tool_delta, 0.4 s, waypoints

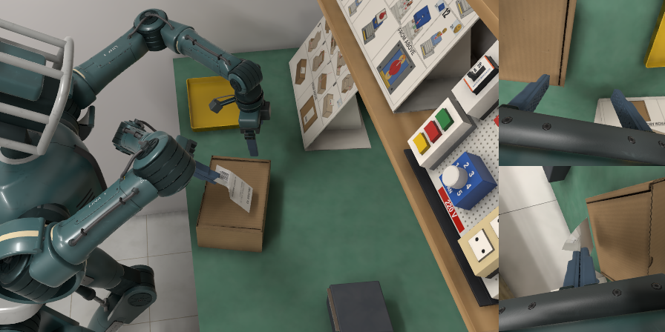R -80 946 874, 86 51 -10, -50 86 7, 0. L 21 986 1056, 13 99 11, 12 -13 98, 96. Base. Camera 1946, 0 72 69, 100 0 0

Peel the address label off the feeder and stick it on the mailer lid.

R469510499500500500500 L500500500 B500500500
